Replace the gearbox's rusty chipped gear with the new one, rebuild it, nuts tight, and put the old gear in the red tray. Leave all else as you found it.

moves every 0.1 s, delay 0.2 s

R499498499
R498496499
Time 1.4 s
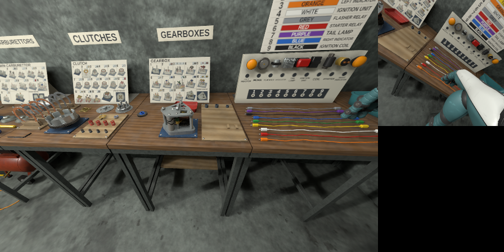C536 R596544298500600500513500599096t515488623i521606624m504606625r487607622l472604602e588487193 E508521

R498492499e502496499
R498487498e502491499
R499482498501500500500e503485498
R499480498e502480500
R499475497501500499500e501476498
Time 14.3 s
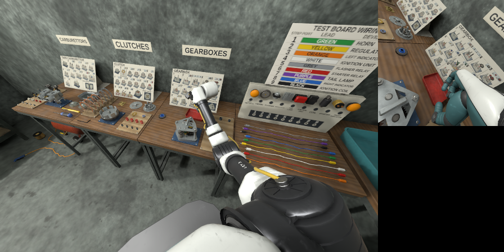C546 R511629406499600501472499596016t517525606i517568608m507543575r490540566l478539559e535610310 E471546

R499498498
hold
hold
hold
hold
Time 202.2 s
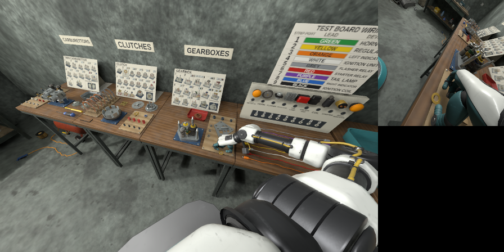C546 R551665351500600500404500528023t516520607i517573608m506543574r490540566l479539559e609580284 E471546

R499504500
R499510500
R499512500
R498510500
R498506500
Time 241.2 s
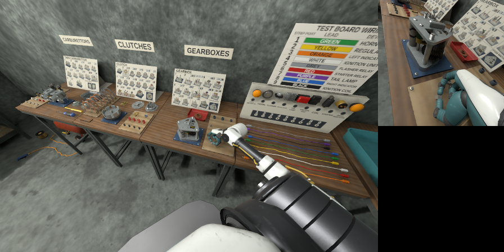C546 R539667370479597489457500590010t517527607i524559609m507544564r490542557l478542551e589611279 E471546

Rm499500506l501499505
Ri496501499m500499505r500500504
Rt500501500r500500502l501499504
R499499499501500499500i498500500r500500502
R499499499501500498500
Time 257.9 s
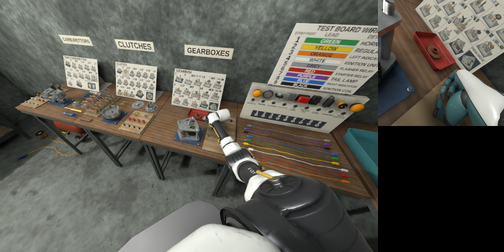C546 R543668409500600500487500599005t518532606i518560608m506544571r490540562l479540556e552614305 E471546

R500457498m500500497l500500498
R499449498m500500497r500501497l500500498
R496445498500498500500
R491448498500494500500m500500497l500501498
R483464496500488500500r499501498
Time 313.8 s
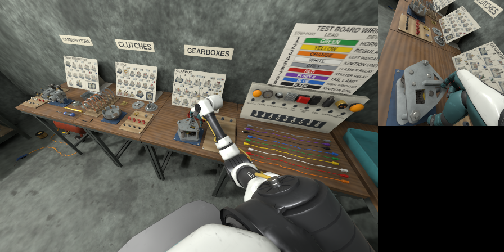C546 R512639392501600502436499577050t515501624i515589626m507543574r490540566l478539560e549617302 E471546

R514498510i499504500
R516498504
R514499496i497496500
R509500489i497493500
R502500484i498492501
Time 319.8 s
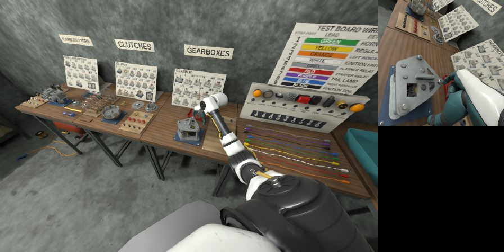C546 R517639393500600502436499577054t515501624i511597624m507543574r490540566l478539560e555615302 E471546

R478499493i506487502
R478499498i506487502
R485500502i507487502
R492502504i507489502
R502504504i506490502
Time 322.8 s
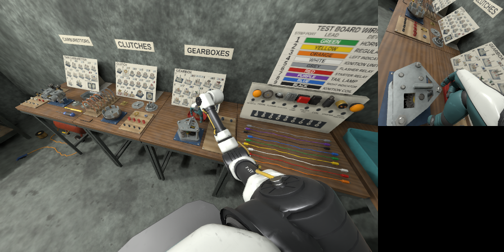C546 R513638397500600500435500576051t515501624i515591625m507543574r490540566l478539560e548613306 E471546

hold
R501500497
Ri500498501
Ri500497501
hold
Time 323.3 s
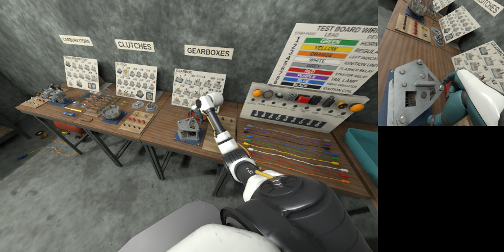C546 R513640396500600501435499576052t515501624i515595625m507543574r490540566l478539560e549615305 E471546

R502499498i500496501
R504498498
R506498499i500495501
R507499498
R507499497i500493501
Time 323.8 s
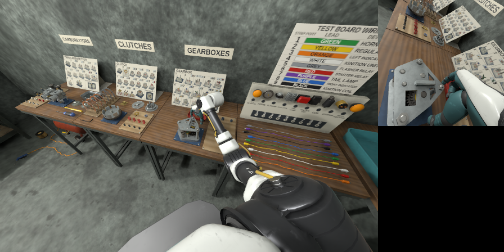C546 R514640396500600501435499576053t515501624i515596625m507543574r490540566l478539560e550614305 E471546

R506499495i500491501
R505499493i501490501
R504499492i501488501
R502499491i502488501
R499500491i503488501
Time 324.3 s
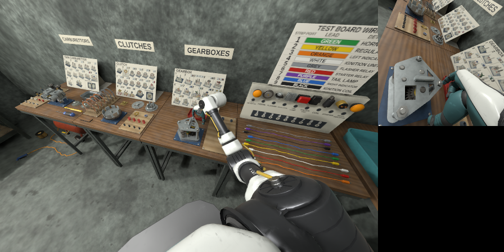C546 R517639395500600501435499576053t515501624i513596625m507543574r490540566l478539560e553615303 E471546

R497501491
R495500491i504493501
R493498493i503499500
R494496496i500506500
R494496497i499507500
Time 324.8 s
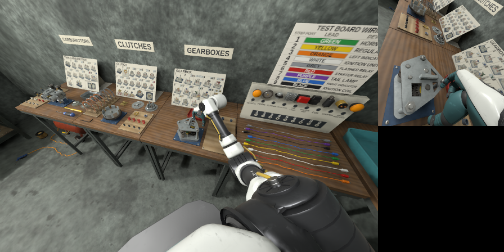C546 R516640392500600501435500576047t515501624i516584626m507543574r490540566l478539560e554616302 E471546

R495497498i499506500
R494498500i499506500
R493498501i499506499
R493498502i499508499
R495499504i499509498
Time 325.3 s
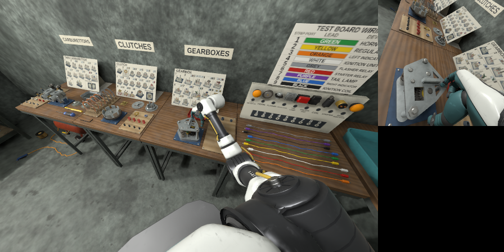C546 R513639392500600500435500576049t515501624i516587626m507543574r490540566l478539560e551617302 E471546

R498499506i499505499
R499498505i499500500
R501499504
R503500503i500497501
R504499503
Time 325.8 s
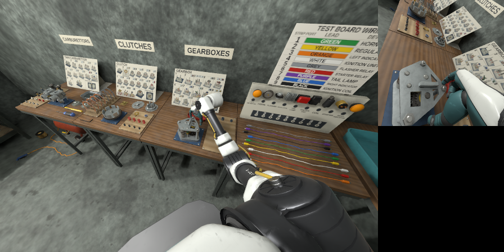C546 R512639394500600500435500576053t515501624i515595625m507543574r490540566l478539560e549616304 E471546

R504499503i500496501
R505500502i499495500
R506499501
R508499500i499494500
R508499497i499493501
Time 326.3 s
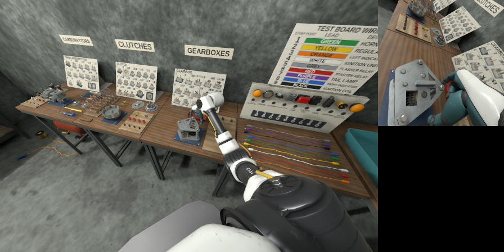C546 R514640396500600501435499576053t515501624i515596625m507543574r490540566l478539560e550614305 E471546

R506500495i500493501
R503499493i500492501
R502500492i501491501
R502501491i502492501
R500501491
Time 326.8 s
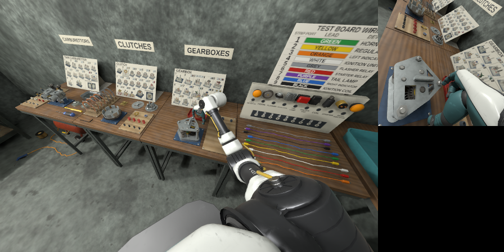C546 R517639395500600501435499576052t515501624i513594625m507543574r490540566l478539560e553615304 E471546

R498500490i503490502
R496500490i504488502
R500497499500500500500i505486502
R500498500i506484503
Ri506484502
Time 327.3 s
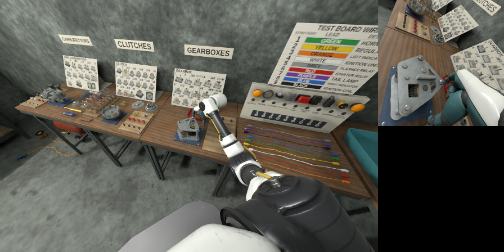C546 R517639394500600502437498577054t515501624i512597624m507543574r490540566l478539560e554615302 E471546

R499499496
Ri505485502
Ri504484501
R499499496t500503499i502493501
R499498500t501508494i501498501
R499497504t500512485i500499500
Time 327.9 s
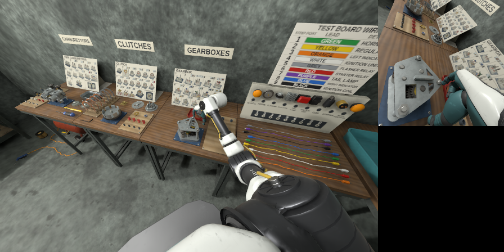C547 R517639394500600502437498577052t515501624i515595625m507543574r490540566l478539560e554615302 E471546

R499493505t500511484
R499489504500499500500t501509488i500501500
R498488503500498500500t501511494
R495489503500496500500t500503498i500493500
R492493503500494500500t500503499i500487500m500500498r500500498l501501498
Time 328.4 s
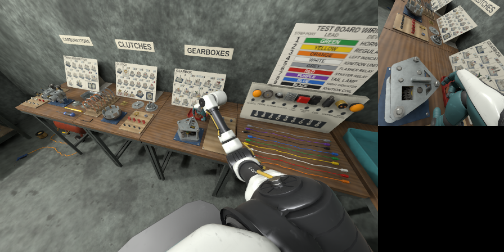C546 R517636398500600501435499576035t516519607i515594626m507543574r490540566l478539560e552613306 E471546

R490497504501492500500t501502500i500494495m500501500r500500501l501500500
R488499505500491500500t501502500i501491482r500500501
R487499507500490500500t500501500i501494483r500500501l500500501
R487499506500490499500i501493488
R489501505501491499500i501491497
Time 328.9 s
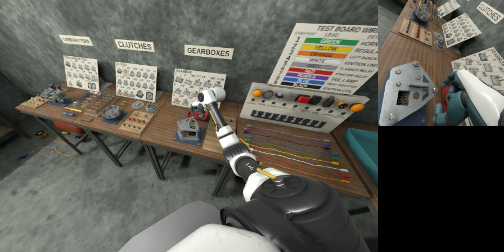C546 R512635401499600501425499566023t517523607i516578611m507544574r490540566l479539560e546609311 E471546

R491503504501493500500i501494499
R494506502500496500500t500496500i501495500
R497508500500498500500t500499499i500498499
R499507499t500503499i500496498m500500498r500500498l500500498
Rt501503500i500499500m500500501r500500499l500499500
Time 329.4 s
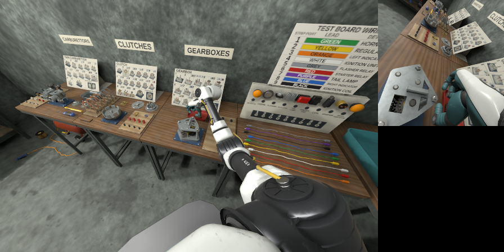C546 R508638403500600501418499558022t516520606i517570608m507544574r490540566l479539560e542606314 E471546

R500500499t500500501r500500501l500500501
Rt500502500i500497500m500499500r500501500l501500500
Rt500501500i500500501m499500500r500500501l500500501
Rt500503499i500497499m500500499r500500499l500500499
R499500498500501500500t501501500i500502500m500500501r500499500l500500501
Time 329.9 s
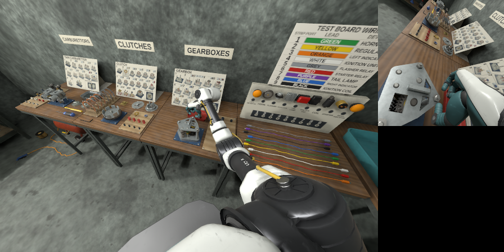C546 R508640403500600502418499557016t517524606i517567607m506543574r490541566l479539559e542607314 E471546

R499503499499504500500t500501500
R499507499499504500500
R499510499
R499509498500501500500
Rl500500499
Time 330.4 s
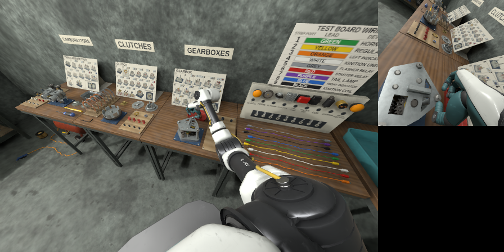C546 R508642403500600500421500561015t517526606i517569607m506543574r490540566l479539560e541607313 E471546

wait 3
Rr500501500
Rt500501500i500499500
Rt500505500i500496500
hold
Ri500496500
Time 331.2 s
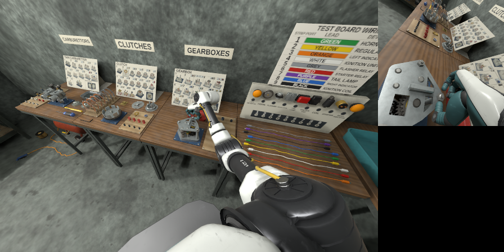C546 R508644403500600500421500561012t517528606i517567607m506543575r490540566l478539559e541608312 E471546

Rt501502500i501496500
Ri501496500
Rt500496500i500496500
Ri500496500
Ri500495500
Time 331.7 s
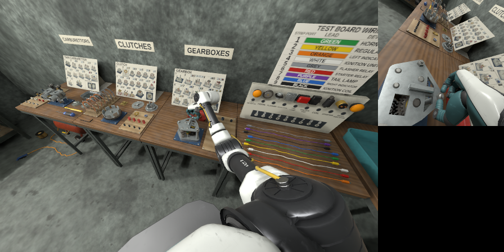C546 R508644403500600500421500561008t517529606i518561608m506543575r490540566l478539559e541608312 E471546

Rt501507498i501495498m500500499
Rt502518493i503487492m500500497r500500497l500501498
Rt503526487i505480485l501500497
Rt503525486i505478483m500500497r500500497l501501497
R500499498500505500500t502526485i504476482m500500497r500500497l501501498
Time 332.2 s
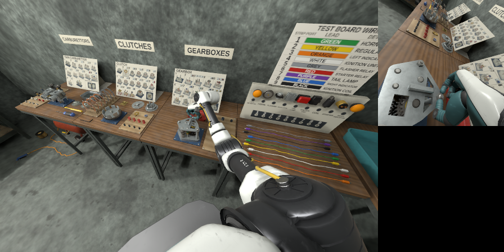C546 R508644403500600500421500561005t519532606i519560608m507543572r490540563l479539557e541608312 E471546

R500499498500511500500m500500497r500500497l501500498
R500499498500516500500m500500497l500500498
R500499498500518500500i506475480m500500497r500500497l500500498
R500499498500518500500
R500499498500518500500m500500497r500501497l500501498
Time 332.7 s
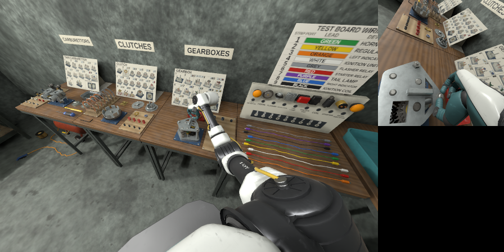C546 R508644403500600500437500577004t519533607i518561609m507544567r490540559l479540554e540611310 E471546

R500500499500515500500
R500500499501511500500m500500497l500501498
R500500499501508499500t503524484m500501498r499501499
R500500499500507499500
R500500499500506500500
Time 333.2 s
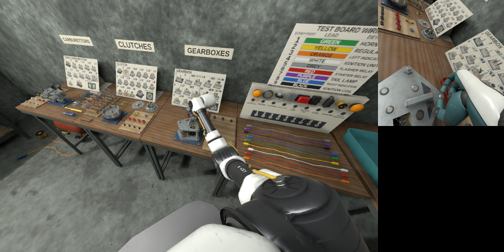C546 R508644403500600501454499589005t517533607i518561609m507544563r490542557l478541551e538614307 E471546

R500500499500506500500m500501499r500501499
R500500499500507500500
R500500499500507500500
R500500499500507500500
R501500499500507499500
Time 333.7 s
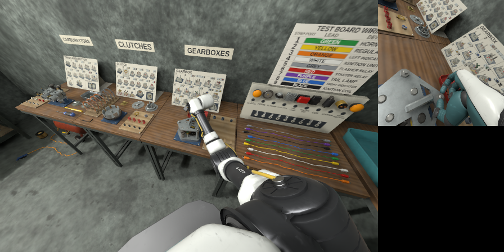C546 R508644403499600500462499593006t516532607i518561609m507545562r490542556l478541551e536615306 E471546

R501500499500507499500
R501500499500507500500
R501500499500506500500
R500498499500498500500
hold
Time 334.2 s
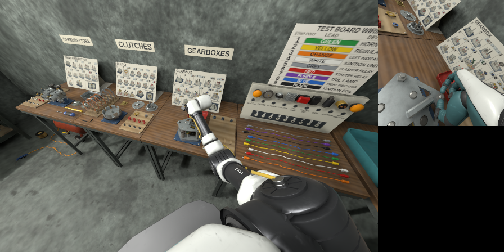C546 R509644403499600500472500596006t515532607i519561609m507545562r490542556l478541551e535615305 E471546

hold
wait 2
Rt503516491i503483489
R500497499t501503499i501497499
Rt500498500i500502500
R500495499t500496500i500504500
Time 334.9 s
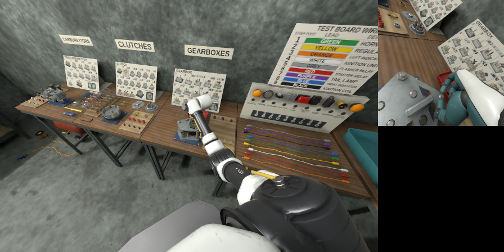C546 R508644403499600500468500595006t516532607i519561610m507545562r490542556l478541551e535615305 E471546

R500490498501501499500t500492500i499510499m500499502r500499501l500499501
R498485498501500499500t500494500i498508499m500499505r500497503l500499504
R491485495500497499500t501497500i499504499m500499506r500498506l500499503
R483488492500493499500m500500506l501499506
R473493488500489500500m500500506
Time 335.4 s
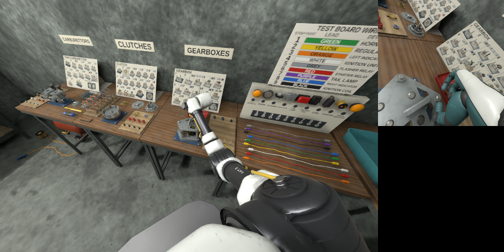C546 R507639402500600500467500594017t516525607i517570608m507544567r490540559l478540554e534615306 E471546

R467496485500486500500m500500505r500500502l501499504
R463498484500485500500m500499504r500500502l500500502
R464499484500485500500r500500502
R471504487500488500500r500500502l500500501
R480509491500491500500r500500502
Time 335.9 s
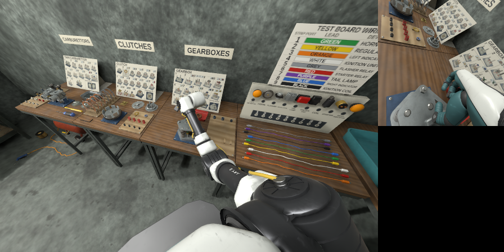C546 R490638395501600500444500583016t517525607i517569608m507543574r490540564l478539559e525615304 E471546

R489513495
R497514497
R500509498
hold
hold
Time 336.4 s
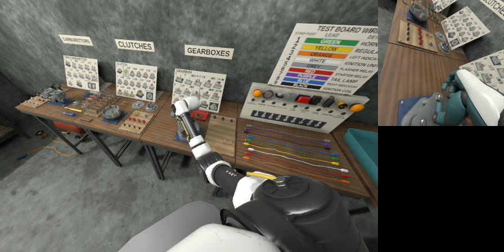C546 R486645394501600500439500580016t517525607i517569608m507543574r490540566l478539560e523616302 E471546

hold
hold
Rt501505499i500494499
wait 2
Rt500502500i500495500
Ri501495500
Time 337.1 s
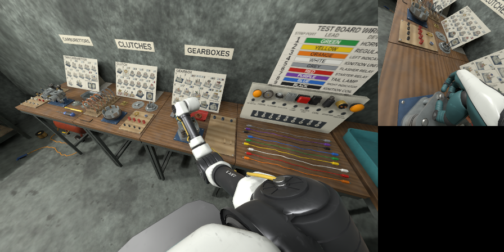C546 R486645394501600500439500580008t518530606i518564607m507543574r490540566l478539560e523616302 E471546

Rt500501500
Rt500497500i501495500
Rt501508496i501492495m500500499r500500499l501500499
Rt502518491i503484489m500500497r500500497l501500497
Rt503526486i505478483
R500498498500501500500t503524486m500500497r500500497
R499498498500507500500t503525485i505475482m500500497r500500497l501500498
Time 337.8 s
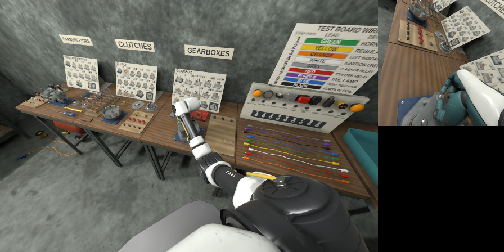C546 R486645394501600500440500580005t518531606i519559608m507543572r490540564l479539558e523616302 E471546

R500498498500514501500m500500497l501500498
R500498498500518501500t503525484m500500497r500500497l500500498
R500498498500518500500i506475480m500500497r500500497l500500498
R500498498501518500500
R500498498501519500500m500500497r500501498l500501498
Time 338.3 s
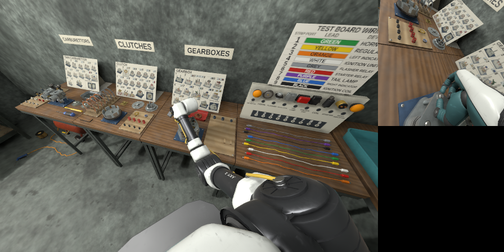C546 R486644394500600500459500591004t517533607i518560609m507543567r490540559l479539554e520618299 E471546

R500498498500519500500
R500498498500519499500
R500498498500518499500m500501498r499501499l500501498
R500498498500517500500
R500498498500514500500
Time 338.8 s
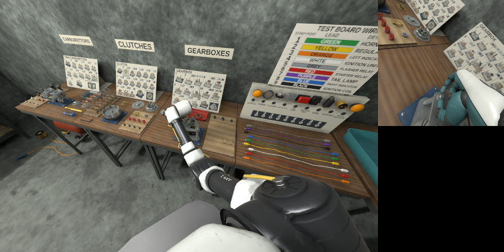C546 R486644393500600500491500600004t516533607i518560609m507544564r490541557l479541552e514618296 E471546

R500498498500510500500m500501499r500501499
R500498498500507500500
R500498498500500500500
hold
hold
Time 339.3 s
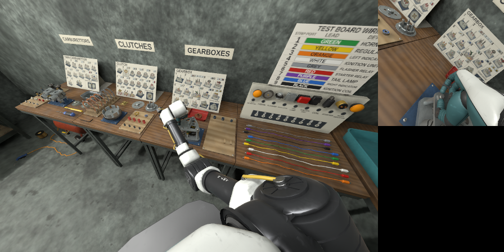C546 R486644393500600500506500600005t515533607i518560609m507545562r490542556l478541551e511617296 E471546

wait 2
Rt506524485i506475481r500501500
Rt503512493i503487492
R500497498t500499500i500500501r500499500
R499496498t499497500i499502500r500499500
R498495499t499495500i498505500
R499489499t499490501i498510498m500499503r500499502l500499501
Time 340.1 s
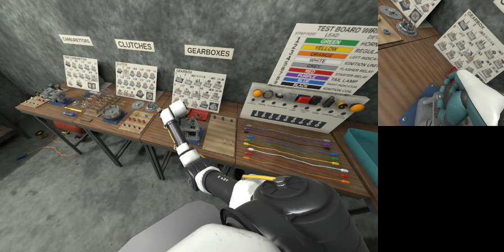C546 R486644393500600500504500600006t516532607i519561610m507545562r490541556l478541551e511617296 E471546

R501483498500499500500t501494500i499508498m500498507r500499504l500499503
R504484497500496500500t502498500i499504499m500498508r500499507l501498507
R507489495500492500500t502501499m500499507
R511494492500487500500i500499500m500500505r500500504l500500503
R514497491500484500500r500500502l500500502
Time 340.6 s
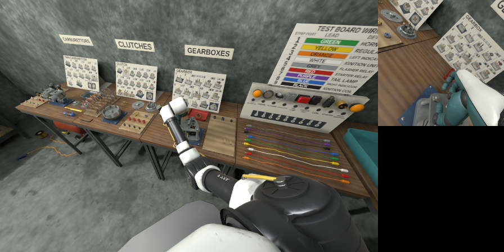C546 R487639393500600500500500600016t516525607i517569608m507543570r490540562l479539555e513617297 E471546

R515498490500482500500m500501502r500500502l500500502
R515498490500481500500r500500502
R514498490500481500500
R514498490500482500500
R515498490500482500500
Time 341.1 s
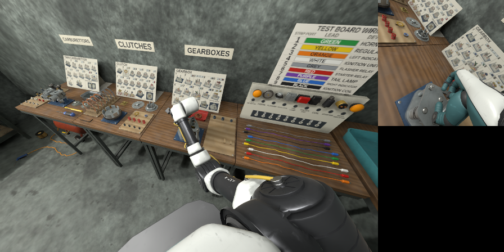C546 R494638389500600500470500596016t517525606i517569608m507544574r490540566l479539559e526621296 E471546

R515498490500481500500
R515498490500481500500
R515498490500481500500
R515498490500481500500
R515498489499481500500
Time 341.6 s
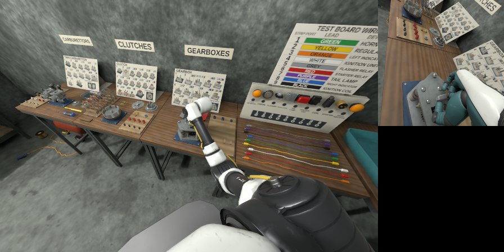C546 R503638384500600501438500578016t517525606i517569608m507544574r490540566l479539559e542622297 E471546

R515498489499482501500
R515498490500482501500
R514499491500482500500
R513499491500483500500
R511504492500486500500
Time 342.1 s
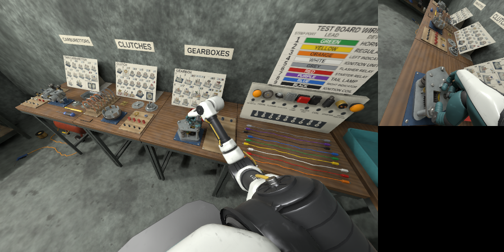C546 R510638379500600501417500556016t517525606i517569608m507544574r490540566l479539559e559617298 E471546

R508508494500490501500
R504512497499495501500
R501514498
R499510499
R499503499
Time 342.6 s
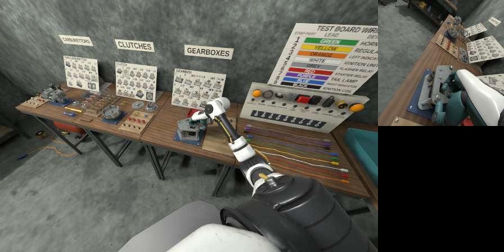C546 R514643377499600500408500539016t517525606i517569608m507544574r490540566l479539559e564616298 E471546

R500499499501500499500
hold
hold
R499498499t500505500i500495500
hold
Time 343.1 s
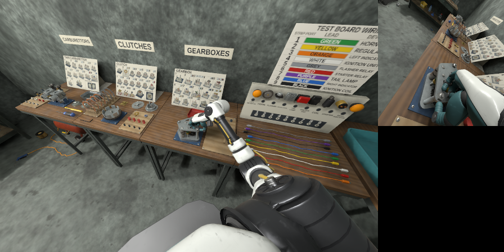C546 R514645377500600500408500540016t517525606i517569608m507544574r490540566l479539559e564616297 E471546

Ri500495500
Ri501495500
Ri501495500
Rt500497500i501495500
Rt500498500i500499500
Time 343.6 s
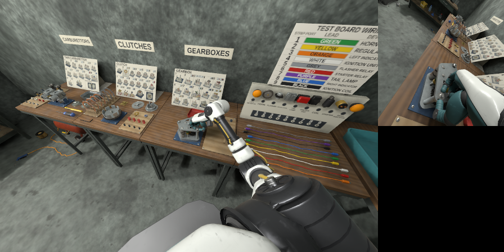C546 R514644377500600500408500540007t517530606i518561608m507544574r490540566l479539559e564616297 E471546

Rt501509496i501491494m500500499r500500499l500500499
Rt502520491i503483488m500500497r500500497l501500497
Rt503525486i505478483
Rm500500497r500500497
Rt503524485i505475482m500500497r500500497l501501498
R499498498500504500500m500500497l501500498
